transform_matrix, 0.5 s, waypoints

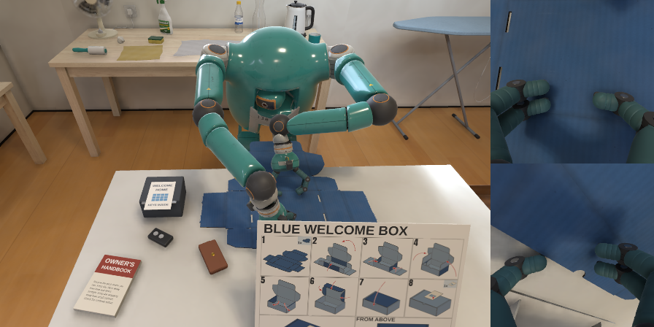R 674 -33 8, -2 28 -96, -76 63 20, 52, tips 0 -37 130, 12 32 131, -12 32 131. L 494 19 7, 50 14 -85, 5 -99 -13, 45, tips 0 31 128, 12 -32 130, -12 -32 131. Base. Camera 1193 -158 734, -77 3 -64, 3 100 1
right matrix: -0.655 -0.755 -0.018 0.674 -0.728 0.626 0.280 -0.033 -0.200 0.197 -0.960 0.008; gripper: 0.052; thumb: 0.000 -0.037 0.130; index: 0.012 0.032 0.131; middle: -0.012 0.032 0.131
left matrix: 0.864 0.047 0.502 0.494 -0.026 -0.990 0.138 0.019 0.504 -0.133 -0.854 0.007; gripper: 0.045; thumb: 0.000 0.031 0.128; index: 0.012 -0.032 0.130; middle: -0.012 -0.032 0.131
base: 0.000 0.000 0.000

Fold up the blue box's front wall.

right matrix: -0.660 -0.750 -0.032 0.668 -0.727 0.627 0.280 -0.034 -0.190 0.208 -0.959 0.013; gripper: 0.038; thumb: 0.000 -0.031 0.129; index: 0.012 0.032 0.130; middle: -0.012 0.032 0.130
left matrix: 0.869 0.047 0.492 0.494 -0.042 -0.985 0.168 0.023 0.492 -0.167 -0.854 -0.007; gripper: 0.055; thumb: 0.000 0.039 0.134
